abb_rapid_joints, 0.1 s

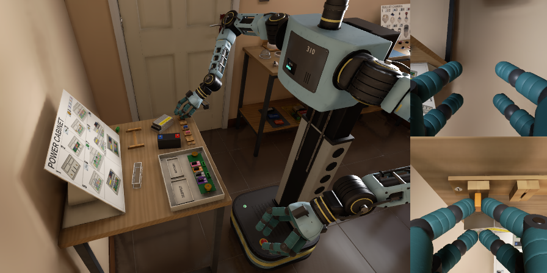R joints 69 76 -118 116 -10 -41 15, 469 -336 39, 74 -2 -67, 2 100 -1, 3, tips 18 -10 131, 19 9 132, -19 8 131, -19 -8 131. L joints 102 117 -128 127 57 -23 -76, 423 411 152, 76 -13 -64, 17 98 0, 30, tips 19 23 131, 19 -23 131, -19 -24 131, -19 23 131. Torso joints 768. Base. Camera 678 656 733, -25 -73 -64, -95 31 2
T_ROB_R: MoveAbsJ [68.9,76.3,-118.0,116.2,-9.6,-40.7,14.6], vmax, fine, tool0;
T_ROB_R: g_MoveTo 3.1;
T_ROB_R: Set_thumb [18.2,-10.0,131.1];
T_ROB_R: Set_index [18.6,9.3,131.6];
T_ROB_R: Set_middle [-18.6,7.8,131.1];
T_ROB_R: Set_ring [-18.6,-8.4,131.2];
T_ROB_L: MoveAbsJ [102.0,116.9,-128.1,127.2,56.6,-22.5,-75.7], vmax, fine, tool0;
T_ROB_L: g_MoveTo 30.2;
T_ROB_L: Set_thumb [18.9,23.2,131.0];
T_ROB_L: Set_index [18.6,-23.2,131.2];
T_ROB_L: Set_middle [-18.6,-23.8,130.8];
T_ROB_L: Set_ring [-18.6,23.3,131.0];
Set_torso [767.5];
Set_base [0.0,0.0,0.0];

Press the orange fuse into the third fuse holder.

T_ROB_R: MoveAbsJ [68.9,76.2,-118.0,116.1,-9.6,-40.7,14.6], vmax, fine, tool0;
T_ROB_R: g_MoveTo 0.0;
T_ROB_R: Set_thumb [18.7,-4.5,128.6];
T_ROB_R: Set_index [18.6,-0.1,127.1];
T_ROB_R: Set_middle [-18.6,-1.6,127.2];
T_ROB_R: Set_ring [-18.6,1.2,127.2];
T_ROB_L: MoveAbsJ [102.0,116.8,-128.1,127.1,56.7,-22.5,-75.7], vmax, fine, tool0;
T_ROB_L: Set_thumb [18.9,23.4,131.0];
T_ROB_L: Set_index [18.6,-22.7,131.2];
T_ROB_L: Set_middle [-18.6,-24.1,130.8];
T_ROB_L: Set_ring [-18.6,23.0,130.9];
Set_base [-0.1,0.0,0.0];
